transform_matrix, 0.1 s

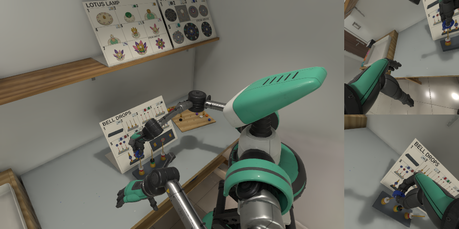R 556 27 178, 1 1 -100, 90 -43 1, 7, tips 16 35 124, 23 57 126, 7 57 125, -10 43 56, -22 42 51. L 415 299 231, -1 0 -100, -100 0 1, 96, tips 15 12 123, 21 -106 124, 4 -106 125, -13 -107 122, -28 -104 102. Base. Camera 180 654 883, 26 -78 -56, -95 -31 0
right matrix: 0.431 0.902 0.010 0.556 0.902 -0.431 0.007 0.027 0.011 0.006 -1.000 0.178; gripper: 0.007; thumb: 0.016 0.035 0.124; index: 0.023 0.057 0.126; middle: 0.007 0.057 0.125; ring: -0.010 0.043 0.056; little: -0.022 0.042 0.051
left matrix: -0.001 -1.000 -0.007 0.415 -1.000 0.001 0.004 0.299 -0.004 0.007 -1.000 0.231; gripper: 0.096; thumb: 0.015 0.012 0.123; index: 0.021 -0.106 0.124; middle: 0.004 -0.106 0.125; ring: -0.013 -0.107 0.122; little: -0.028 -0.104 0.102
base: 0.000 0.000 0.000

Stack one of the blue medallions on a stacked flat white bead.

right matrix: 0.431 0.902 0.011 0.558 0.902 -0.431 0.007 0.025 0.011 0.006 -1.000 0.173; gripper: 0.000; thumb: 0.017 0.046 0.121; index: 0.022 0.051 0.124; middle: 0.006 0.050 0.123; ring: -0.010 0.043 0.055
